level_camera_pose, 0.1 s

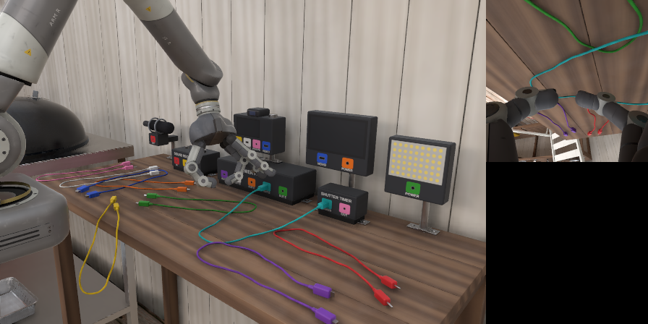R -53 304 936, 18 93 -34, 93 -4 37, 21, tips 0 -23 158, 30 125 157, 0 21 161, -30 123 159. Base. Camera 392, 0 25 97, 100 0 0
R487576484518593466593496537021t500500500i500500500m500500500r500500500 B500500500

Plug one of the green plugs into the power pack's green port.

R479576487507593463600496507021m500501500r500502498
